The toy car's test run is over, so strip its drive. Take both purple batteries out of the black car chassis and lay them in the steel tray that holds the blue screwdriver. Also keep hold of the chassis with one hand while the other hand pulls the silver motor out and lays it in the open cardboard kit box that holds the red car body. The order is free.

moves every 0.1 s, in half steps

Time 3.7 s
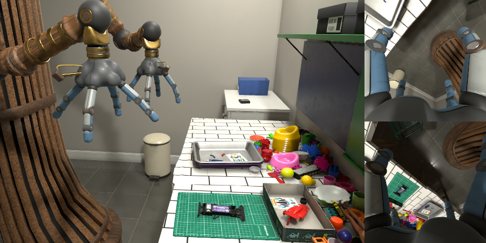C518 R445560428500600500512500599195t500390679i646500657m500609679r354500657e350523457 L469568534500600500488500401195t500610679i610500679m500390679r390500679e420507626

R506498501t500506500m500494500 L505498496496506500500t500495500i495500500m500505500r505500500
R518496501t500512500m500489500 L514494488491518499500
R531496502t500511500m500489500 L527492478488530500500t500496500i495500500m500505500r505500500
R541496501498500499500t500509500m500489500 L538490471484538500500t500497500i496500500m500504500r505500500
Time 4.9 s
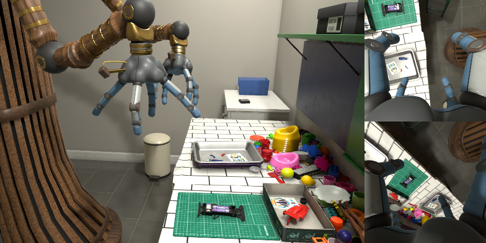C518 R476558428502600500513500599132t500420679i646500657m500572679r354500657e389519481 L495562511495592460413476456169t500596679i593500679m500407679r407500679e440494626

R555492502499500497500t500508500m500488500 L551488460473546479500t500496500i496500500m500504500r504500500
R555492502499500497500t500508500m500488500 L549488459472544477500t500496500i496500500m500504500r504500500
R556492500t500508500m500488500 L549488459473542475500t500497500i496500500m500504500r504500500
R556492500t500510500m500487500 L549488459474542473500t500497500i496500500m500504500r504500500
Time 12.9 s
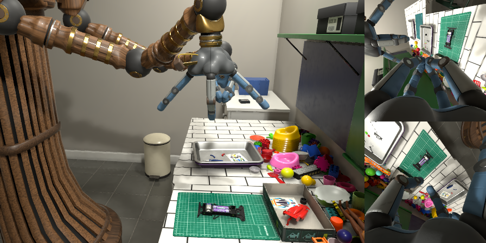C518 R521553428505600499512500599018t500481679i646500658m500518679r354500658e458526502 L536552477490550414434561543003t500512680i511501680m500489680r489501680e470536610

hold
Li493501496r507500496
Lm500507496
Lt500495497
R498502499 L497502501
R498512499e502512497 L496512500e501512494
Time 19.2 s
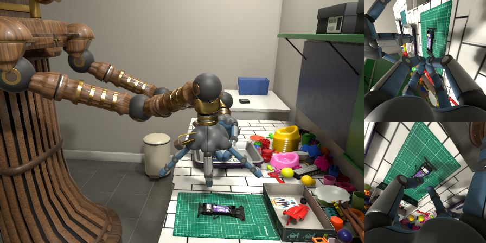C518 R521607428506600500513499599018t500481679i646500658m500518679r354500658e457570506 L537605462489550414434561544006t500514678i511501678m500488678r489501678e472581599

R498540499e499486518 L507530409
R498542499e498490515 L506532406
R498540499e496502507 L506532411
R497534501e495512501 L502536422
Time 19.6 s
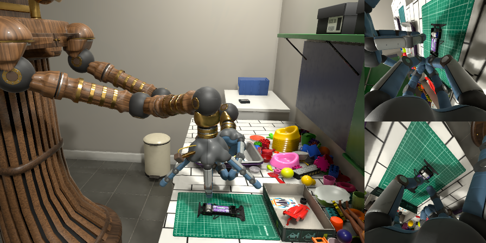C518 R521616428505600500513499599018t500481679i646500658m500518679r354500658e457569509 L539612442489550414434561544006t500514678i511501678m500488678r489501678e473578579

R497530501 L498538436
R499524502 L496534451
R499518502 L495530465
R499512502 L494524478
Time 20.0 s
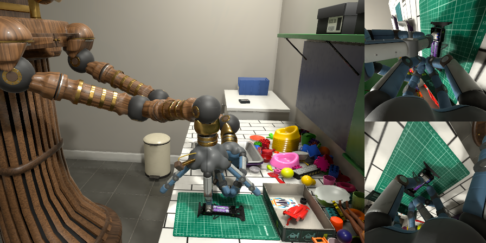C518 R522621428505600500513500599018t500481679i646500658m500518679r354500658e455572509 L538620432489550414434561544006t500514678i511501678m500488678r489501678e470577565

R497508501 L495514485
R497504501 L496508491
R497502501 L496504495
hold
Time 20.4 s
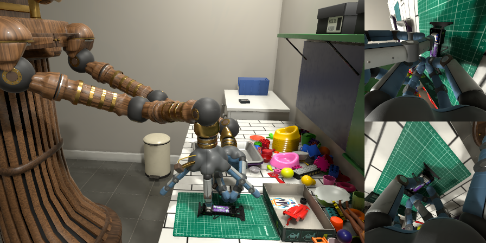C518 R521623428505600500513500599018t500481679i646500658m500518679r354500658e455573509 L538622429490550414434561543006t500514678i511501678m500488678r489501678e469577562

L497498501
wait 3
R499498502
hold
R499498502 L498498503
hold
R499498502 L498498503r505501498
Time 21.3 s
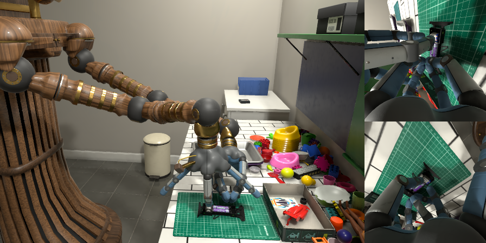C518 R522623428505600500513500599018t500481679i646500658m500518679r354500658e455573509 L538623429490550414434561543006t500514678i511501678m500488678r489501678e469577562

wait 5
Lr504500498
hold
hold
R499500502 L496504502
R497504501 L496514502
R497506501 L496520502
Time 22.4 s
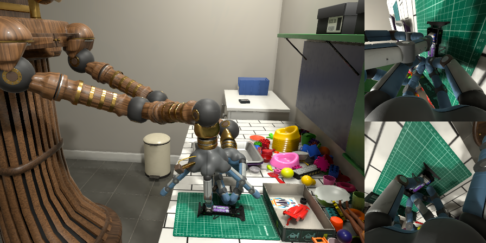C518 R522624428505600500513500599018t500481679i646500658m500518679r354500658e455573509 L538625430490550414434561543006t500514678i511502678m500488678r489501679e469578561

R499506502498500499500 L497520501
R498506503 L497518501
R496508502 L496522502t500495497i491501494m499509495r510501494
R498508499 L496526502t500486491i477501484m499523485r523502484
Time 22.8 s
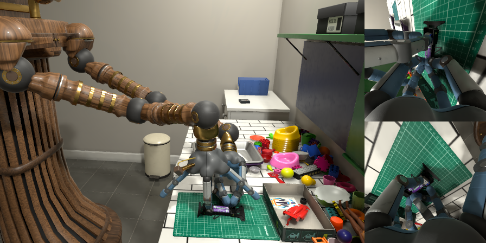C518 R521625428506600499513500599018t500481679i646500658m500518679r354500658e454575510 L539627430490549413434562543003t500510676i510500678m500487678r491498677e468578559

R501508498 L497528501t500478485i465501472m499535473r534503473
R501508498 L496528500t500478485i464502472m499536472r535503472
R500506500 L496528500t500479486r534503473
R500504500 L496528500i464502473
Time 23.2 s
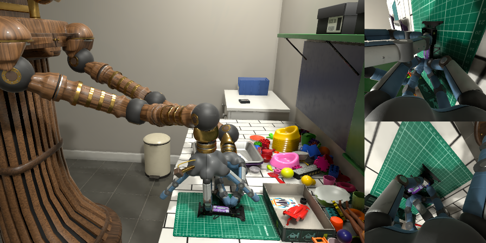C518 R521627428506600499513500599018t500481679i646500658m500518679r354500658e454575509 L539628430490549413434562542000t500507674i509498677m502487678r493497676e467578558

L496530500r534504474
Lt500480487
Lm498537472
Li463503472
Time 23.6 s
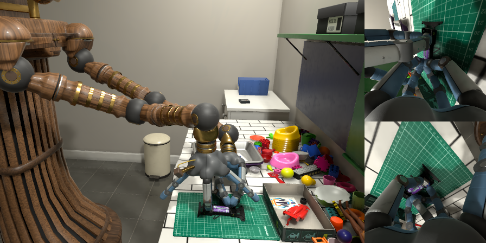C518 R521627428506600499513501599018t500481679i646500658m500518679r354500658e454576509 L538628430490549413434562542000t500506675i509497678m502487678r493496677e467579558

Lt500480486
Li462503471r535504473
R501504498
R501506498 Lt500480486
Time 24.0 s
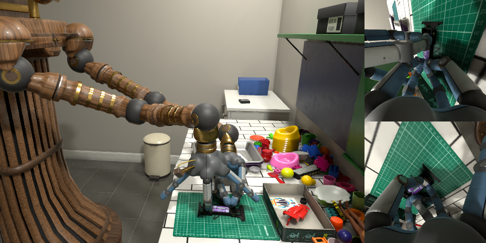C518 R521627428506600499513501599017t500482679i646500658m500518679r354500658e454576509 L538628430490549413434562542000t500506675i509497678m502486679r493496677e467579558

hold
R498506499
hold
Rm500501500
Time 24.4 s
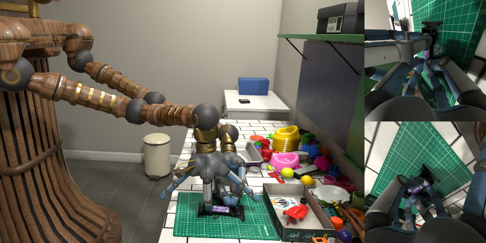C518 R521627428506600498513501599017t500482679i646500658m500518679r354500658e454576509 L538628430490549413434562542000t500506675i509497678m502486679r493495677e467579558

Rt500501500
Rt500504500m500500501 L498530496
Rt500504500m500500501 L498534496
R500504500t500504500
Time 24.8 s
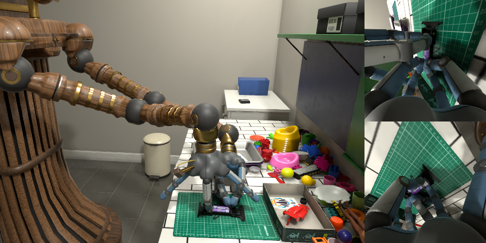C518 R521627428506600498513501599014t500485679i646500658m500518679r354500658e454576509 L538628430490548413434562542000t500506675i509497678m502486679r493495677e467578558

Rt500505500m500501500 L497536498t500480486
Rt500505500
Rt500506500
Rt500507499
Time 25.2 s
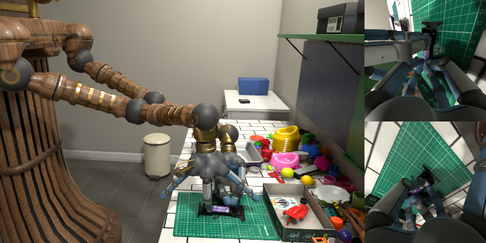C518 R521627428506600498514501599012t500487680i646500658m500519679r354500658e454576509 L538628430490548413434562542000t500505675i509497678m502486679r493495677e467579558

R502508501502500501500t500505497m500495497
Rt500515491i495500504m500479489r505500504 L498536496
R501508503t500522484i493500506m500467479r507500506
Rt500527481i492500506m500462473r508500506
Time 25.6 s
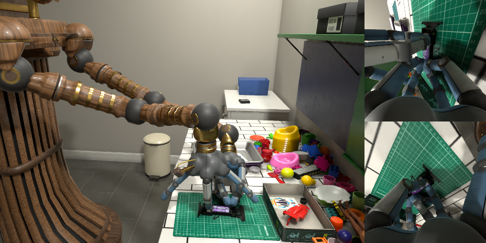C518 R521627428506600498514501599007t500490679i641500662m500516679r359500662e454576509 L538628430490548413434562542000t500505675i509497678m502486679r493495677e467579558

Ri492500506r508500506
Ri492500506r508500506
Ri492500505r508500505
Ri492500505r508500505
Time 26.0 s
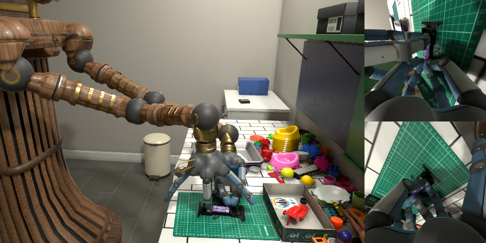C518 R521627428506600498514501599007t500490679i631500669m500516679r369500669e454576509 L538628430490548413434562542000t500505675i509497678m502486679r493495677e467578558

Ri492500505r508500505
Ri492500505r508500505
Ri491500505r509500505
Ri492500504r509500504
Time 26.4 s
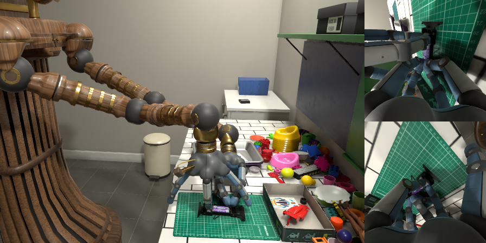C518 R521627428506600498514501599007t500490679i623500674m500516679r377500674e454576509 L538628430490548413434562542000t500505675i509497678m502486679r493495677e467578558

Ri494500503
Ri495500502r504500502
hold
R502504501e502494501
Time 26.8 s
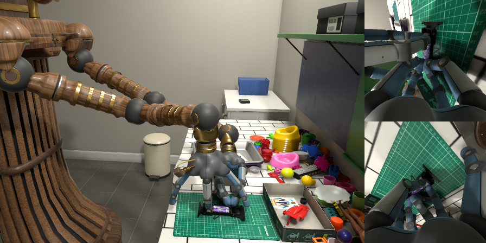C518 R521627428506600498514501599007t500490679i615500677m500516679r384500677e454576509 L538628430490548413434562542000t500505675i509497678m502486679r493495677e467578558

R502500501e503492502
R501498503
R501494503
R500492500
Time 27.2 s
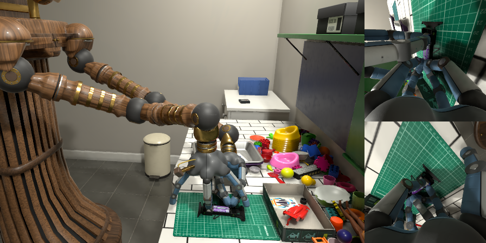C518 R521627428505600499514501599007t500490679i615500677m499516679r384500677e454575509 L539628430490548413434562542000t500505675i509497678m502486679r493495677e467579558

R500490500
R500488500
R500494500
R501498498
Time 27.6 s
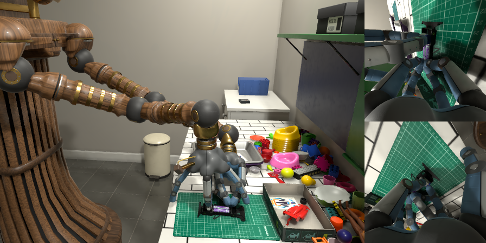C518 R521624428506600499514500599007t500490679i615500677m500516679r384500677e455574509 L539628430490548413434562542000t500505675i509497678m502486679r493495677e467579558

R501498498 L497536498
R499498497
R499496497
R501494498
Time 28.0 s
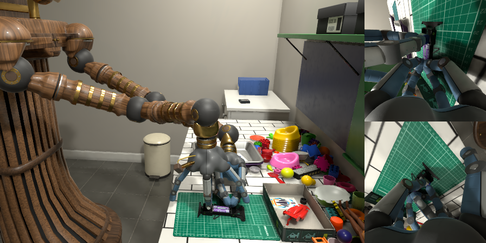C518 R521623428506600499514500599007t500490679i615500677m500516679r384500677e455574509 L539628430490548413434562542000t500505675i509497678m502486679r493495677e467579558

R501494498
R499494497
R499492497
R501494498
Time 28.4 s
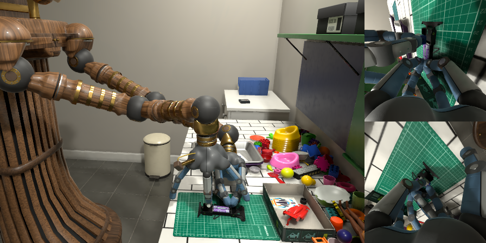C518 R521621428506600499514500599007t500490679i615500677m500516679r384500677e455573509 L539628430490548413434562542000t500505675i509497678m502486679r493495677e467579558

hold
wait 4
R500504496
R500506496
hold
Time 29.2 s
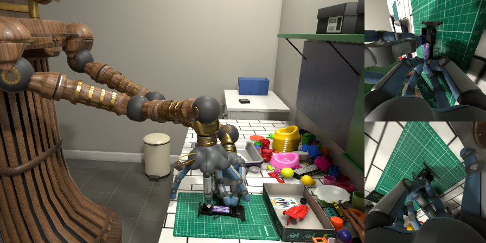C518 R521622428506600499514500599007t500490679i615500677m500516679r384500677e455573509 L539628430490548413434562542000t500505675i509497678m502486679r493495677e467579558

hold
hold
R499488478t500523485m500469478r501500500
R498476460500502500500t500520487m500473482e516482472
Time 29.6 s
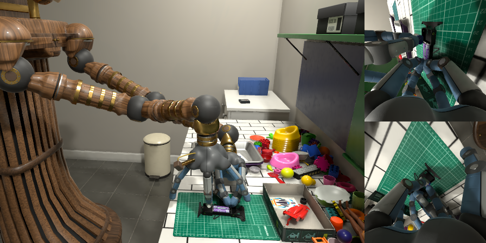C518 R521620425506600499514501599007t500490679i615500677m500517679r385500677e456572508 L539628430490548413434562542000t500505675i509497678m502486679r493495677e467579558

R514464448499508497500t500517489m500477485e525466461
R536456447500514493500t500515491m500479487e529458454
R561454455502522489500t500514492m500481489e530450453
R580456466501528487500t500513492m500482489e527450453
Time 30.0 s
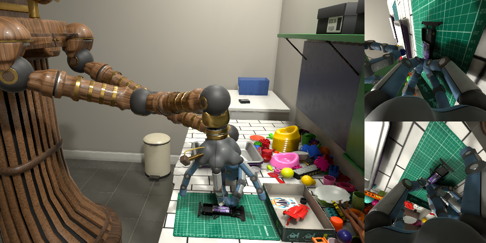C518 R531610415511599498527499596007t500490679i615500677m500517679r385500677e462563499 L539628430490548413434562542000t500505675i509497678m502486679r493495677e467579558

R590458474501530487500t500512493m500483490e524448456
R591458475502532485500m500484490e520450454
R593456476501532482500t500511494m500485491e518452453
R593458476504532481500e516450449
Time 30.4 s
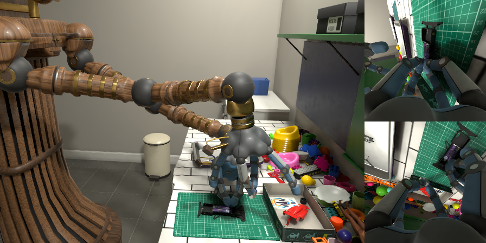C518 R552600409520598496549494587007t500490679i615500677m500517679r385500677e467552488 L539628430490548413434562542000t500505675i509497678m502486679r493495677e467579558

R593460476504532481500e515450444
R592464482506534482500t500510494
R585486508510540483500
R574512536513546482500m500485492
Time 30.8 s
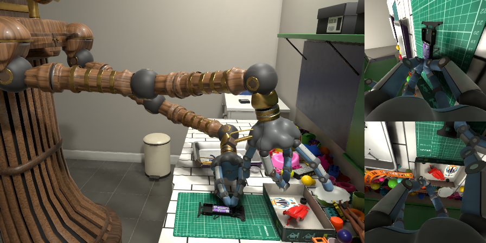C518 R571595408529595494570483569007t500490679i615500677m500517679r385500677e469542476 L539628430490548413434562542000t500505675i509497678m502486679r493495677e467579558

R561536561514550485500
R551550574516552489500
R547558581518550490500
R546558580518550490500e495518525
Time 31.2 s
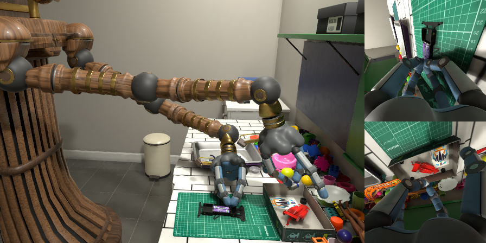C518 R583605424534594493589470534007t500491679i615500677m500517680r385500677e468545480 L539628430490548413434562542000t500505675i509497678m502486679r493495677e467579558

R544556579518550490500e496516519
R542556578518548490500e497518510
R535556562517540491500
R526556547513530494500
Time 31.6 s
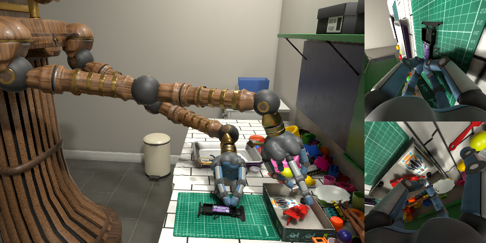C518 R591617439538592492593462499007t500491679i615500677m500517680r385500677e468548483 L539628430490548413434562542000t500505675i509497678m502486679r493495677e467579558

R514552524507516495500
R504544509
R500532500501500498500
R498522499
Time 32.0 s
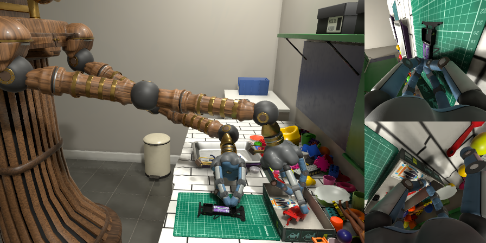C518 R593625442539592492592461494007t500491679i615500677m500517680r385500677e467553481 L539628430490548413434562542000t500505675i509497678m502486679r493495677e467579558

hold
hold
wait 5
Rt500507495i503500499m500487492r497500499
Rt500499498i514500493m500494496r487500493
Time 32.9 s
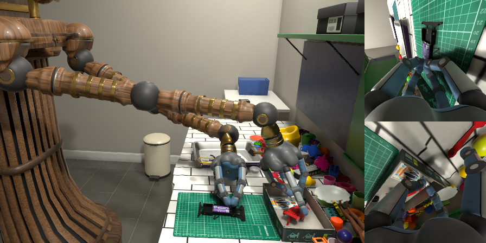C518 R593625442539592492592460494007t500491679i616500677m500517680r385500677e467553481 L539628430490548413434562542000t500505675i509497678m502486679r493495677e467579558

Rt500488501i520500489m500503499r475500485
Rt500487501i522500487m500507500
Rt500489500i518500487r485500490
Rt500495500i512500490r491500493
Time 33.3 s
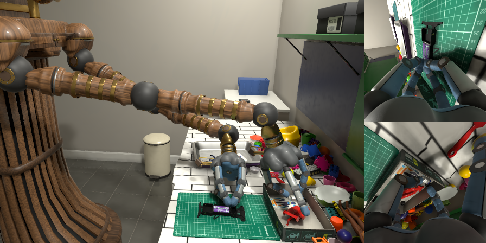C518 R593625442539592492592460494024t500478679i639500663m500521678r361500663e467553481 L539628430490548413434562542000t500505675i509497678m502486679r493495677e467579558

Rt500499500r493500495
hold
hold
hold
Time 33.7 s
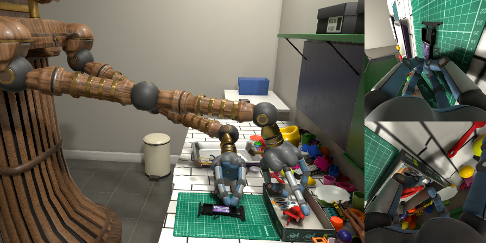C518 R593625442539592492592460494027t500477679i646500657m500523679r354500657e467553481 L539628430490548413434562542000t500505675i509497678m502486679r493495677e467579558

Rt500495500m500505500 L497512498t500483488i466503474m498535474r531504476
L497486498t500493495i480503486m498523486r517504488
L494452503t500509502i503503498m498501497r495504499e518482525
R495492501 L490420517503500499500t500518503i516502501m499488500r482504501e525478545
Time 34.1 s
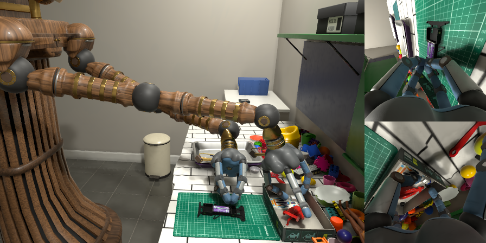C518 R594627441539592492592461494036t500472679i646500657m500528679r354500657e467554482 L539625430490550414434561543003t500510677i510499678m501487678r491498678e469578562

R492470502t500499500 L485424554504500500500t500522502i521501501m499482500r478502501e521494575
R489452503500500500500 L477450586505502499500t500522502i524500502m500478502r476501502e514510599
R474444496501500505500 L476468604505502499500t500517500i519500501m500482501r481500501e507516606
R453448489502502508500 L475478606507502500500e500516599
